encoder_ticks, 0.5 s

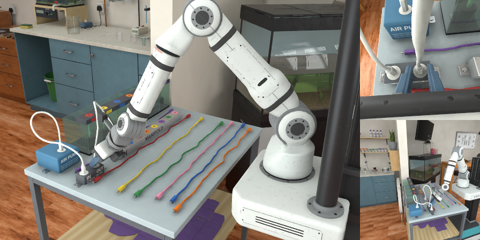R joints -29 36 116 -123 23 147, 673 231 49, 66 1 -75, 0 -100 -2, 26. Torso joints 492. Camera -60 984 671, 44 -79 -42, -87 -50 2
1717,2453,3373,650,2311,3724,26,492

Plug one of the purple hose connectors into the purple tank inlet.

1704,2365,3434,794,2291,3521,26,492
